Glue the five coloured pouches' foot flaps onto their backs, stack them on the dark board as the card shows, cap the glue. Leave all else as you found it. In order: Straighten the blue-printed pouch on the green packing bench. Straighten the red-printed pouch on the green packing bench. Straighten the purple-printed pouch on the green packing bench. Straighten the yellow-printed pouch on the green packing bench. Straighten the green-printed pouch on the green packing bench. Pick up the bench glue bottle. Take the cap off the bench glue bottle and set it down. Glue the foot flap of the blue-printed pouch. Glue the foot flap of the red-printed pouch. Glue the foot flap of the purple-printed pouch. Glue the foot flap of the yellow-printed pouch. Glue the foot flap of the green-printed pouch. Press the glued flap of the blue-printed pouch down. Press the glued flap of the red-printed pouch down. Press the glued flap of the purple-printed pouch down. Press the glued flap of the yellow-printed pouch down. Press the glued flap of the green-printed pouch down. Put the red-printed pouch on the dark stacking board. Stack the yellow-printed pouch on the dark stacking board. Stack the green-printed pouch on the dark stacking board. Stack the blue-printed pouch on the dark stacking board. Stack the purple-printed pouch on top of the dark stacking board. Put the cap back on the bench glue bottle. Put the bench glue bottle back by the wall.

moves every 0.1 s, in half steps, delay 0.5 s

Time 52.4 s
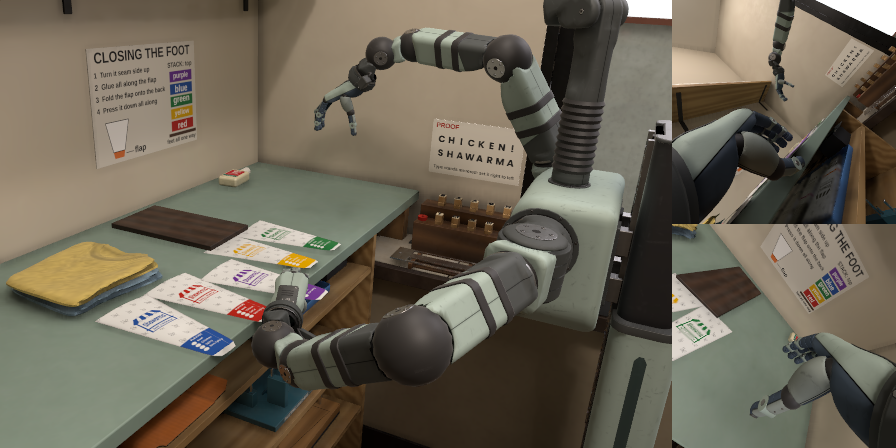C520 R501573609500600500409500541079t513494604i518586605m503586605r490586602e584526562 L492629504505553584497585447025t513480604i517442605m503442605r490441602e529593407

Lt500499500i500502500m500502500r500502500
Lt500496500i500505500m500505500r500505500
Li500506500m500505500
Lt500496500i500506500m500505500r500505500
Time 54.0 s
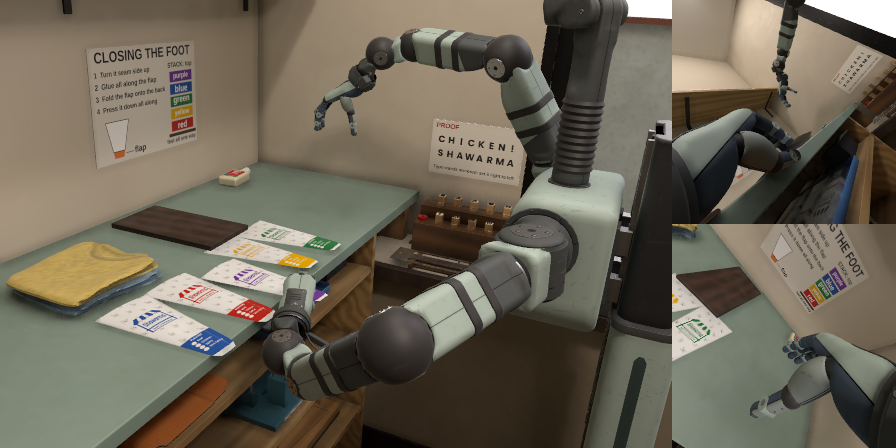C520 R501573609500600500409500541079t513494604i518586605m503586605r490586602e584526562 L494630509506547588497588453002t513469604i517456605m503453605r490455603e525595411

L502458502489500511500
L504422504480498520500
L506422503474498524500
L506444503470498521500
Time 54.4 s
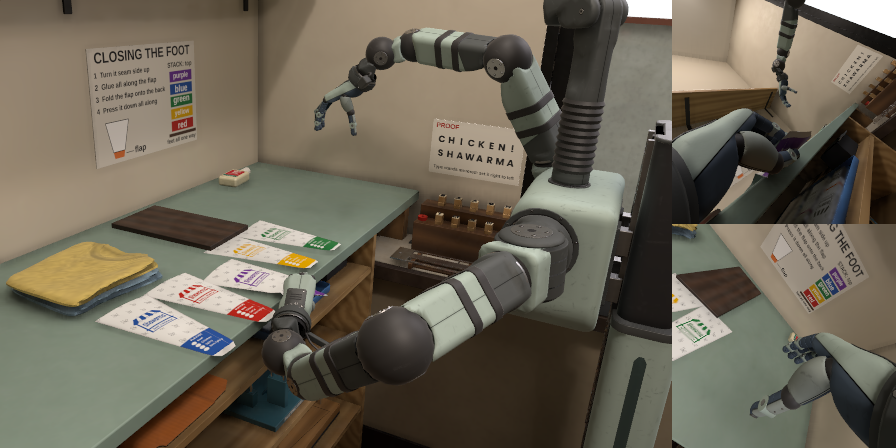C520 R501573609500600500409500541079t513494604i518586605m503586605r490586602e584526562 L494630509506547588497588453000t513468603i517457605m503455605r490459603e525595411

L504462502470498519500
L506472505468498519500
L506478505468498519500
L506480505468498519500
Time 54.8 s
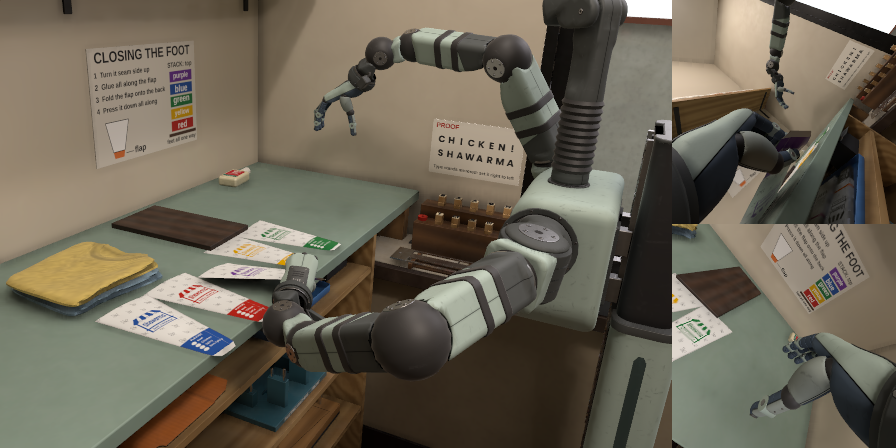C520 R501573609500600500409500541079t513494604i518586605m503586605r490586602e584526562 L494620510500556583489582445000t513468603i517457605m503455605r490459602e530591407

L506482505468498519500
L506482505468498519500
L506486505468498519500e482470518
L505488507468496519500e480468520
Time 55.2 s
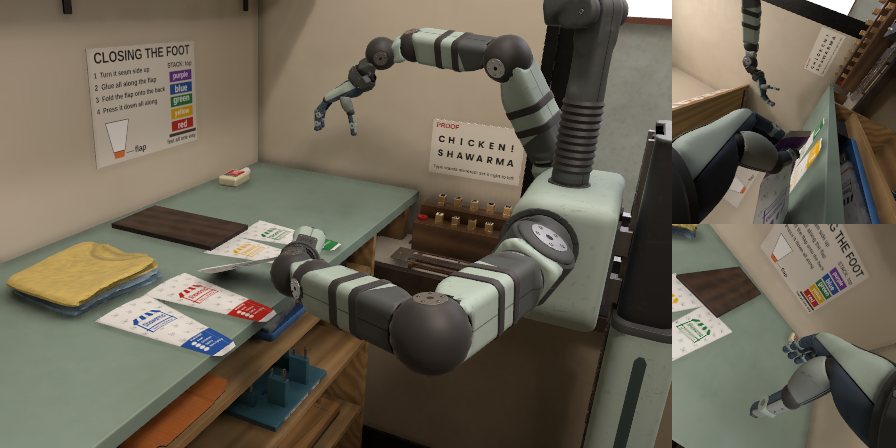C520 R501573609500600500409500541079t513494604i518586605m503586605r490586602e584526562 L494613510489572568479565427000t513468603i517457605m503455605r490459602e534586403

L505490507468496517500e477462528
L505490507468498517500
L505492507468498517500
L505494507466498517500
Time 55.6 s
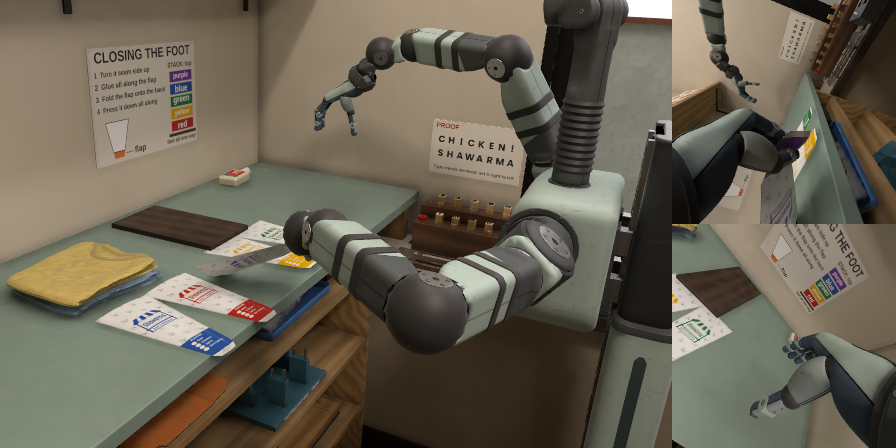C520 R501573609500600500409500541079t513494604i518586605m503586605r490586602e584526562 L495610510477584549472543414000t513468603i517456605m503455605r490459602e533581405

L505496507466498517500
L505498507466496515500
L506500505466496515500
L505502507466498515500
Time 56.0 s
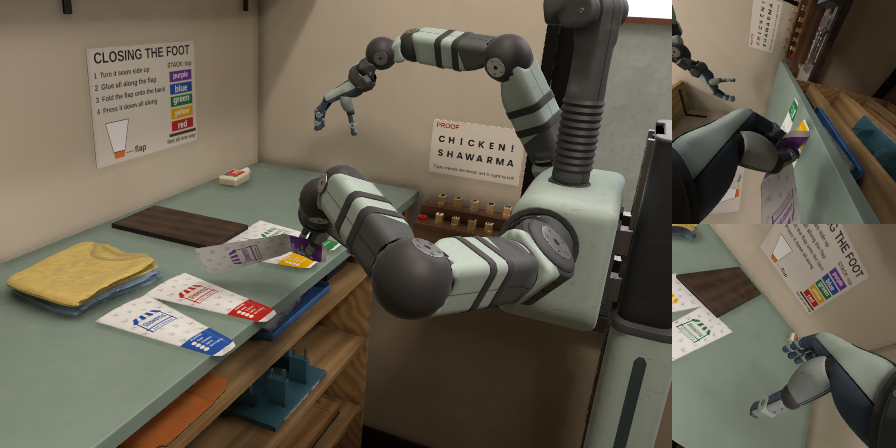C520 R501573609500600500409500541079t513494604i518586605m503586605r490586602e584525561 L495609510464589528469517406000t513468603i517456605m503455605r490459602e528573410

L505504507468498515500
L505506507466496515500
L505508507466496515500
L505510507467496513500e493464576
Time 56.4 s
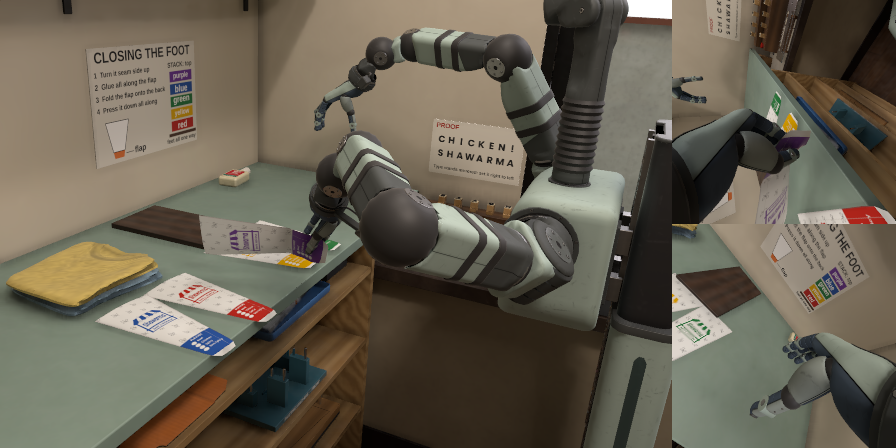C520 R501573609500600500409500541079t513494604i518586605m503586605r490586602e584525561 L495609511453588504471489405000t513468603i517456605m503455605r490459602e525561419

L504512504467496513500e497468580
L503516506467498513500e506460585
L505518507467498513500e518456592
L506520505465498513500e523462597
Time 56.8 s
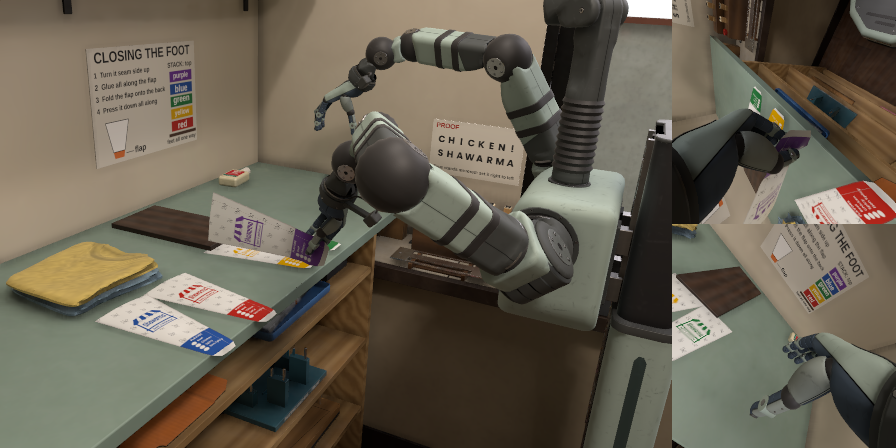C520 R501573609500600500409500541079t513494604i518586605m503586605r490586602e584525561 L495610511444581482476463410000t513468603i517456605m503455605r490459602e523550432

L504528504465496513500e523474601
L504540504467498511500e524484607
L502562504465498507500e516506614
L502578502467498505500
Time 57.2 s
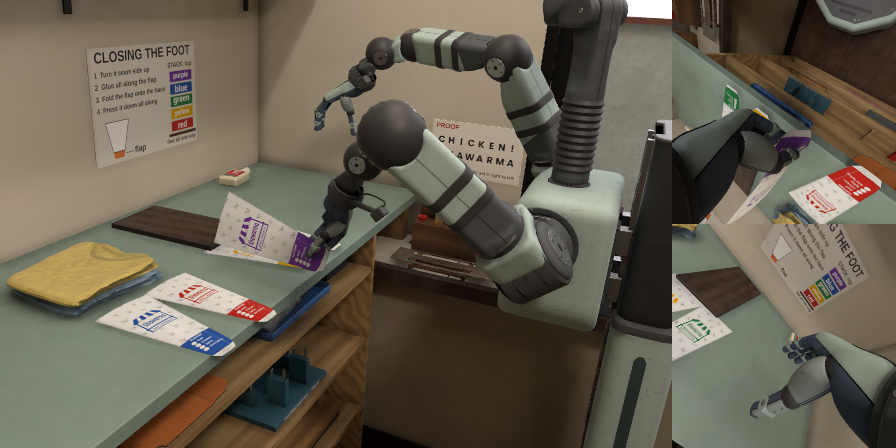C520 R501573609500600500409500541079t513494604i518586605m503586605r490586602e584526561 L495613511437568462482440422000t513468603i517456605m503455605r490459602e523541449

L502556502480500504500t500499500i500500499m500499500r500498500
L502522500t500501501i500497500m500497500r500494500
L502504496t500506501i500491500m500493500r500486501
L502502496t500504501i500495501m500496501r500493500
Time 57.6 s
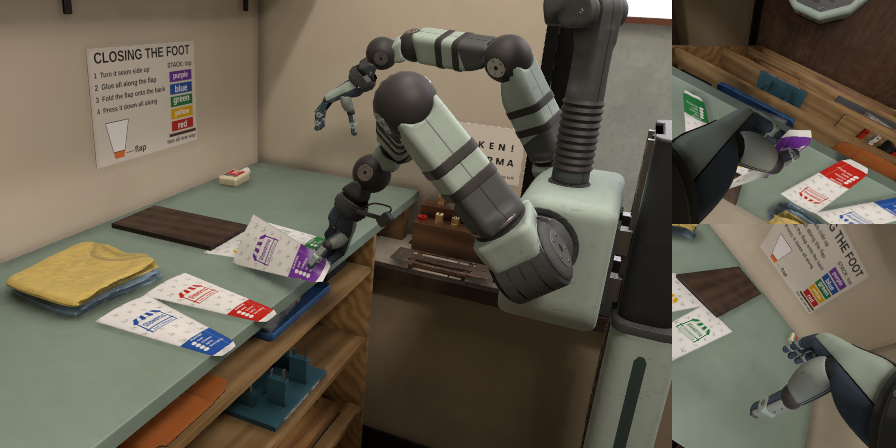C520 R501573609500600500409500541079t513494604i518586605m503586605r490586602e584526561 L495620512433549445490420441000t513468603i517456605m503455605r490459602e528535471

L502504498t500506501i500494501m500495501r500493499
L502504500t500502500i500498500m500498500r500498499
L502504500t500505500i500495500m500495500r500495500
Lt500507500i500493500m500493500r500493500
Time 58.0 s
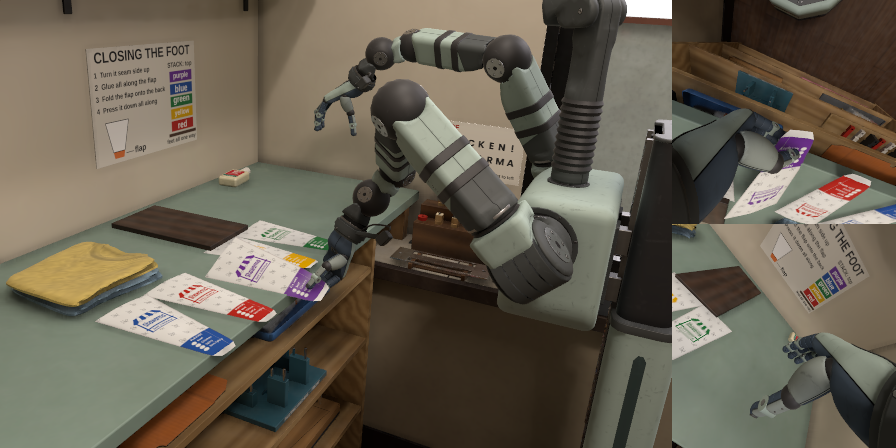C520 R501573609500600500409500541079t513494604i518586605m503586605r490586602e584526561 L495629512432540439492413451002t513468604i517455605m503453605r490456602e528539487

L500500498
L500500498
Lr500499500
hold
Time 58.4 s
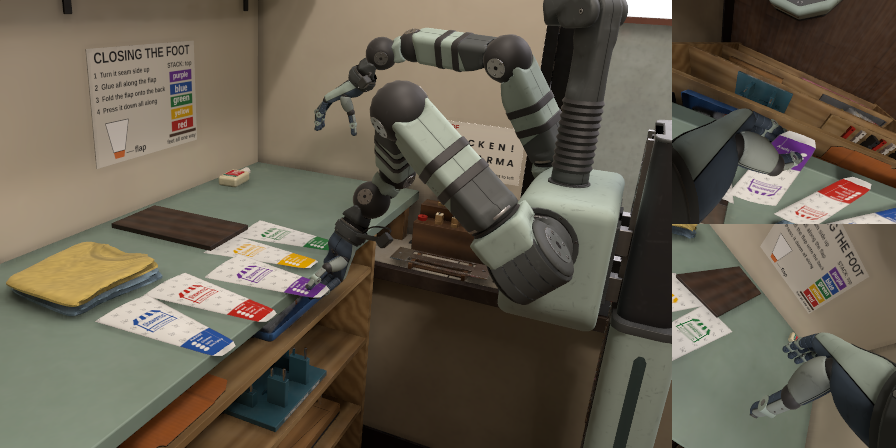C520 R501573609500600500409500541079t513494604i518586605m503586605r490586602e584526561 L495630512432541439492413451013t513474604i517448605m503448605r490447602e528540487

L506498505
L527494537
L544484564502500498500
L533454551504498496500
L508428519511496493500
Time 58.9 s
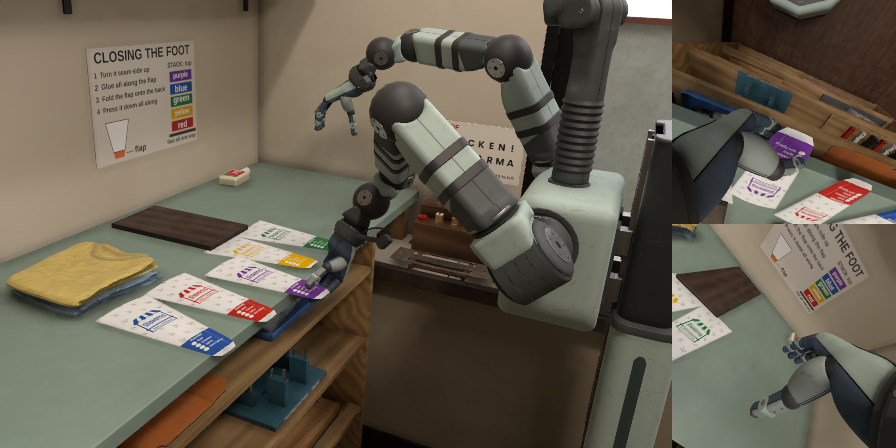C520 R501573609500600500409500541079t513494604i518586605m503586605r490586602e584526561 L495631512432541439492413451026t513480604i517441606m503441605r490441602e528540487

L486438499519492486500e488478435
L477466492526490480500
L473486489528490479500
L473492491530490477500
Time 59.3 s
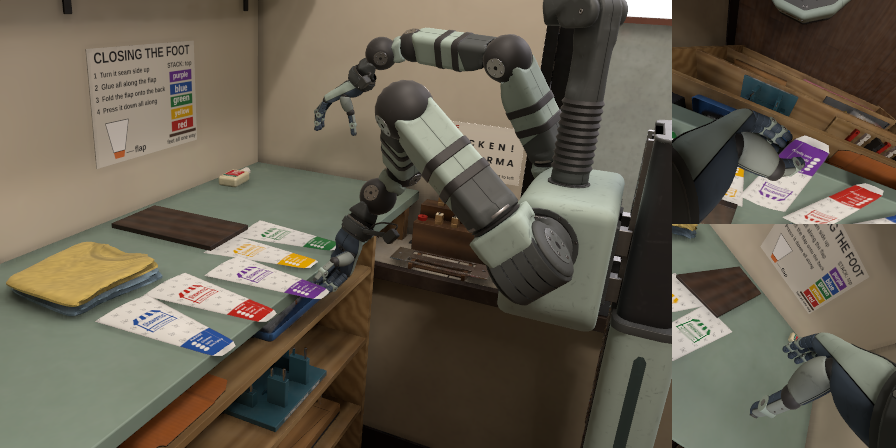C520 R501573609500600500409500541079t513494604i518586605m503586605r490586602e584526561 L500629519432542439491413451027t513480604i517441606m503441605r490441602e531540493

L473496491530490477500
L473498491530490479500
L475500490530490479500
L475500490530490479500
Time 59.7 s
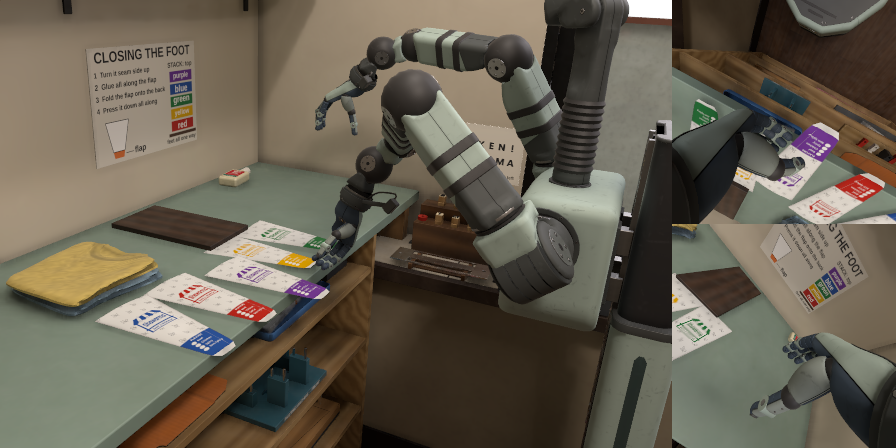C520 R501573609499600500409499541079t513494604i518586605m503586605r490586602e584526561 L499618521440555442486422439027t513480604i517441606m503441605r490441602e530536482

L473500489528490479500
L473500491528490479500
L475498492530490479500
L475500492530490479500
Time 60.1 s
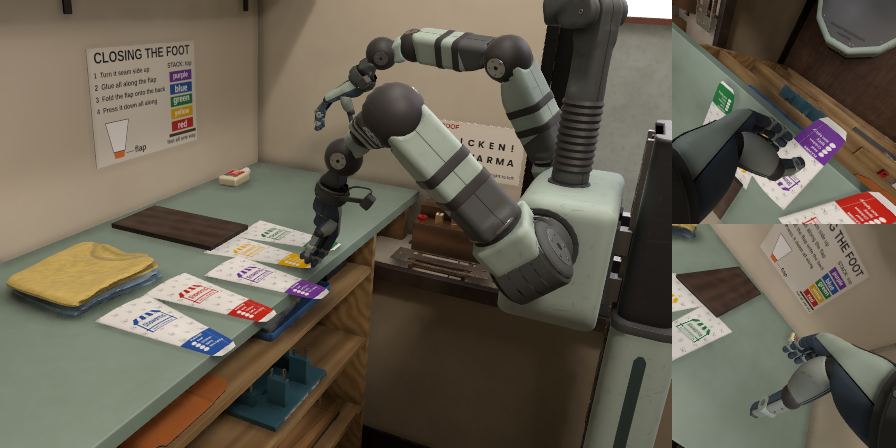C520 R501573609500600500409500541079t513494604i518586605m503586605r490586602e584526561 L493618520455576453479440422027t513480604i517441606m503441605r490441602e523539466

L475500490530490479500
L475500490530490477500
L475500492530490477500
L475502492526490480500
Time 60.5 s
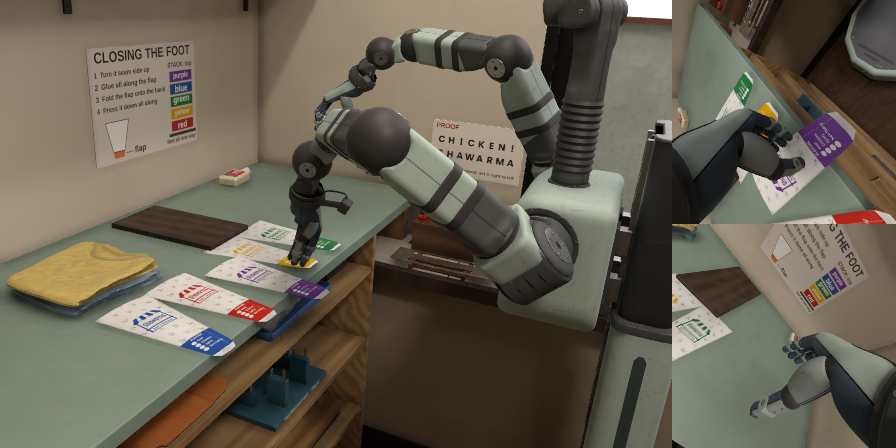C520 R501573609500600500409500541079t513494604i518586605m503586605r490586602e584526561 L488619519472591469478462410027t513480604i517441606m503441605r490441602e519546453

L484502495515494489500
L498500498506498497500
hold
hold
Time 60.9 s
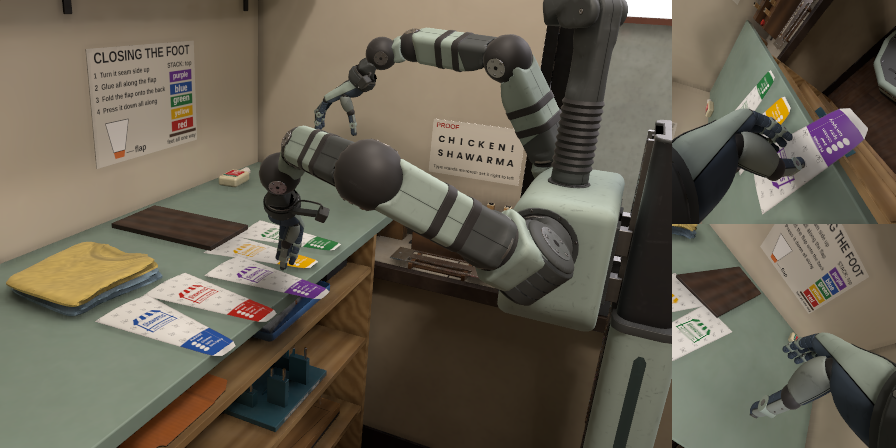C520 R501573609500600500409500541079t513494604i518586605m503586605r490586602e584526561 L483619518490599489481487403027t513480604i517441606m503441605r490441602e516554442

L502498500
hold
L505514507500502500500
L511542513500508500500e485524513
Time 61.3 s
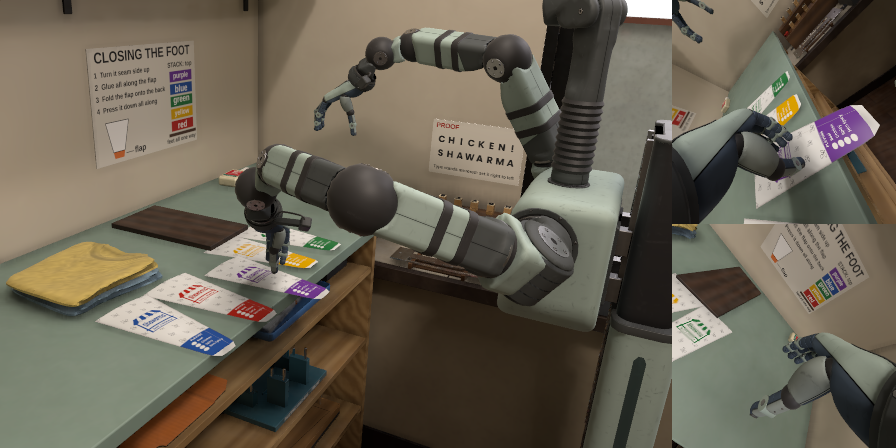C520 R501573609500600500409500541079t513494604i518586605m503586605r490586602e584526561 L479620517500600502485502401027t513480604i517441606m503441605r490441602e515560438

L513552513498508500500
L507538507
L496518504500500500500
L482508504500496500500
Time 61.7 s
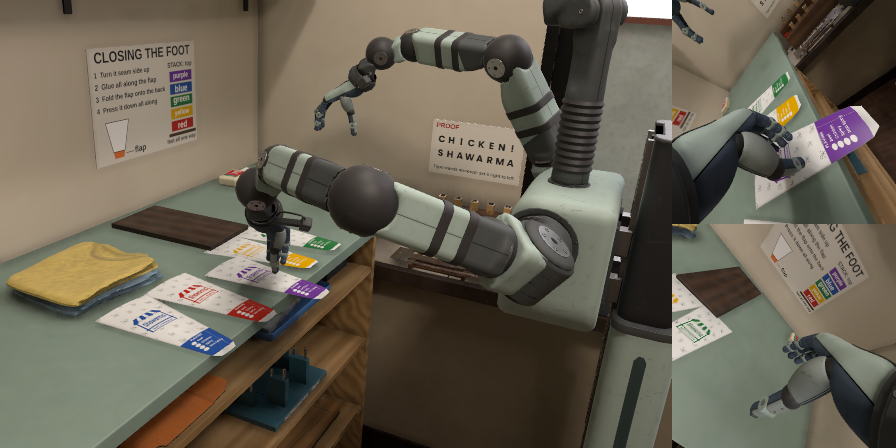C520 R501573609500600500409500541079t513494604i518586605m503586605r490586602e584526561 L479620517500600502485502401027t513480604i517441606m503441605r490441602e515560438

L471508505500494500500
L465508507500494500500t497500500
L465506507500494500500t496500500
L465506505500494500500t495500500
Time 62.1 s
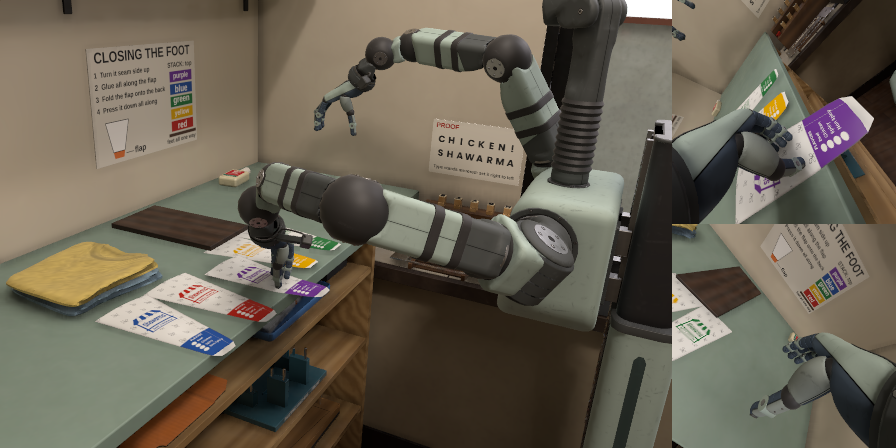C520 R501573609500600500409500541079t513494604i518586605m503586605r490586602e584526561 L481628519500600501481501402027t513481604i517441606m503441605r490441602e512564439

L474502504500494500500
L488496501
L498476500502502500500t497500500
L502446500502506500500
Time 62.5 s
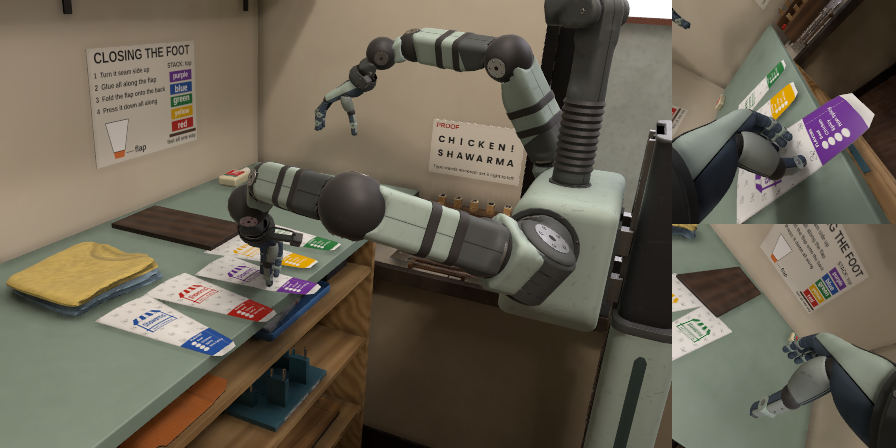C520 R501573609500600500409500541079t513494604i518586605m503586605r490586602e584526561 L475628521500600501484501401027t515480604i517441606m503441605r490441602e511564443

L504442500500506500500t501500500
L504470500t502500500
hold
hold
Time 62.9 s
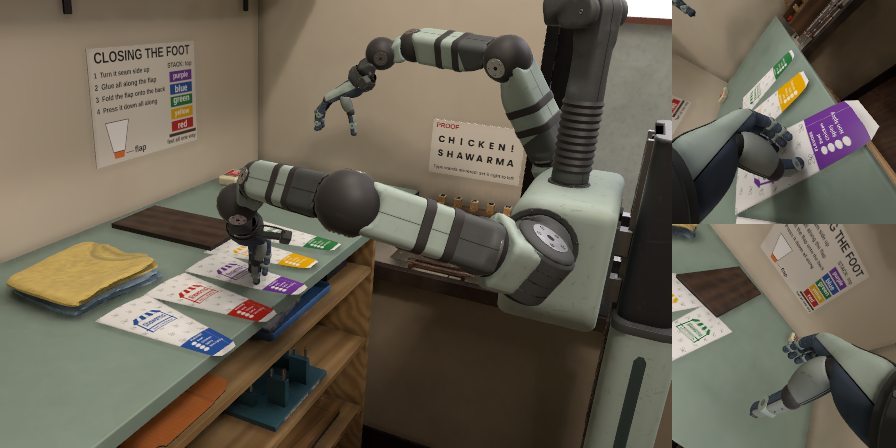C520 R501573609500600500409500541079t513494604i518586605m503586605r490586602e584526561 L470628522501600501487501401027t511480604i517441606m503441605r490441602e510564447

hold
B500500495
B498500482
B496499464
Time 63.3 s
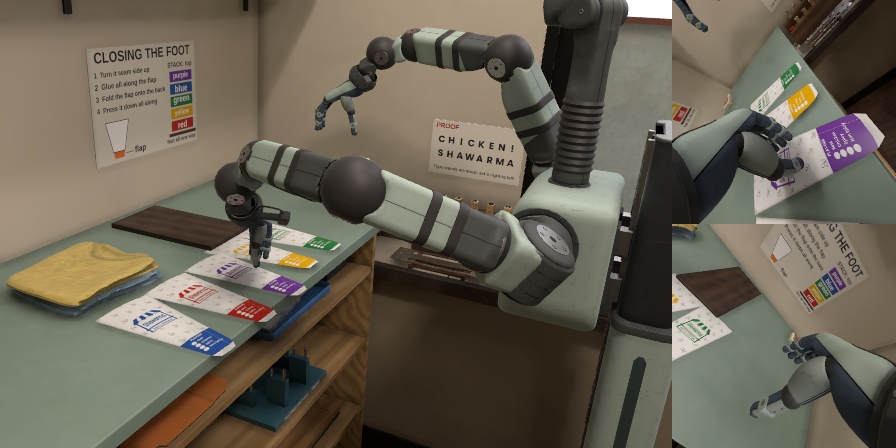C520 R501573609499600500409500541079t513494604i518586605m503586605r490586602e584526561 L470619522501600501484501401027t512480604i517441606m503441605r490441602e512560448

B495499449
B495499442
B495499443
B496499452
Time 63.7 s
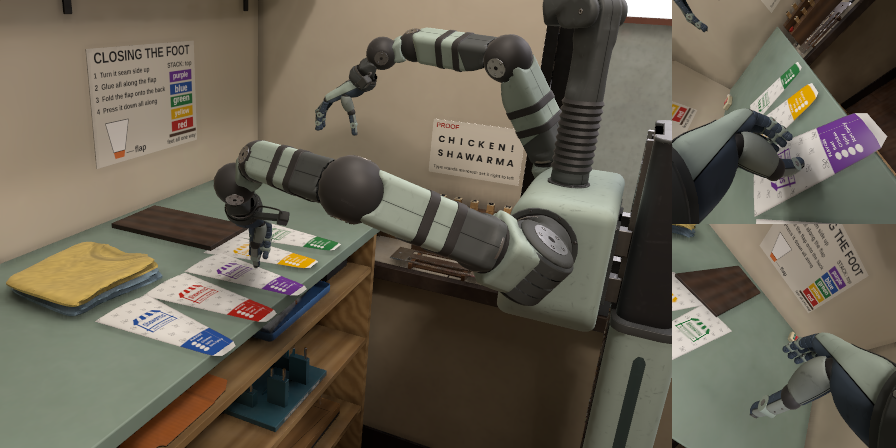C520 R502573610500600500409500542079t513494604i518586605m503586605r490586602e584526562 L470620523501600501483502401027t512480604i517441606m503441605r490441602e511560448

B497500467
B499500485
hold
hold
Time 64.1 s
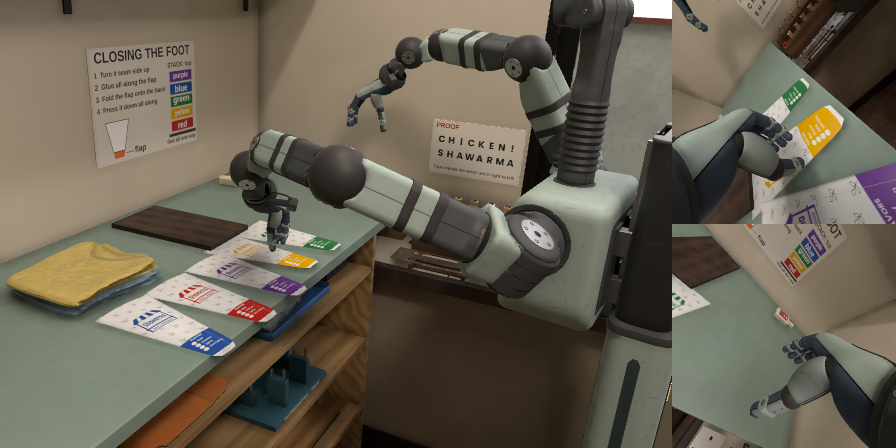C520 R522573626500600500417500555079t513494604i518586605m503586605r490586602e594526565 L477620545501600501468501405027t512480604i517441606m503441605r490441602e506560463

hold
hold
hold
L494498503500484500500
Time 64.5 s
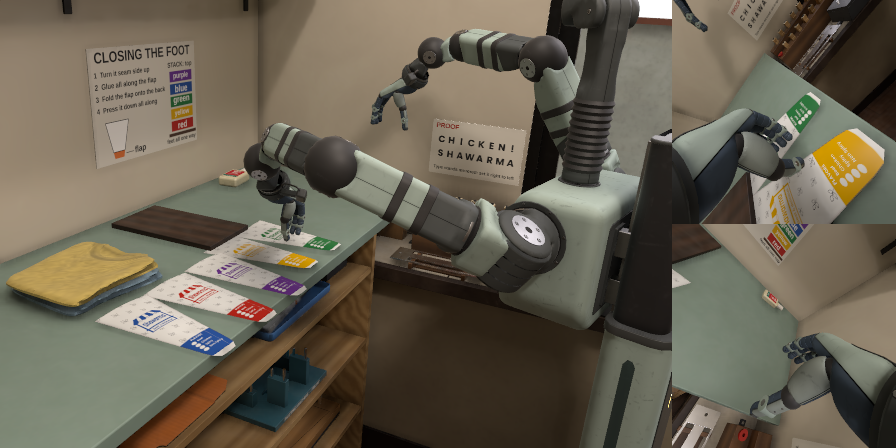C520 R533573633499600500422499562079t513494604i518586605m503586605r490586602e602526566 L482620556501600501461501408027t512480604i517441606m503441605r490441602e504560474

L485498507498468500500
L483498508498462500500
L483496510500462500500
L483498510500462500500
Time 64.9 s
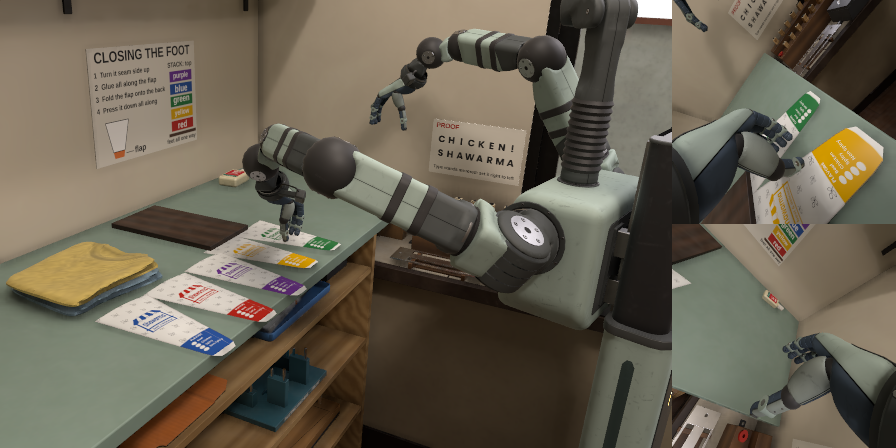C520 R533573632500600500421500562079t513494604i518586605m503586605r490586602e602526566 L482620555501600501461501408027t512480604i517441606m503441605r490441602e504560474

L483498508498462500500
L485496509498462500500
L485496511500462500500
L483498510500462500500
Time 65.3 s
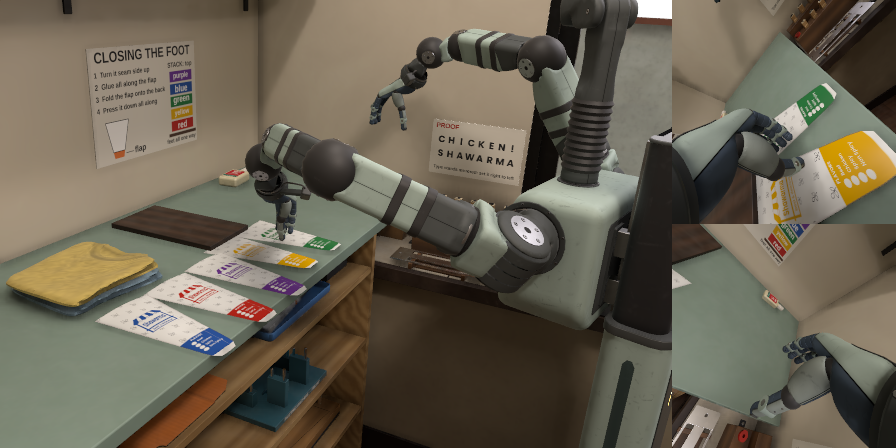C520 R533573632500600500421500562079t513494604i518586605m503586605r490586602e602526566 L478620557501600500482501402027t512480604i517441606m503441605r490441602e504560473

L483498508498462500500
L483496508498462502500
L483496508500462502500
L483496510500462500500e500504526
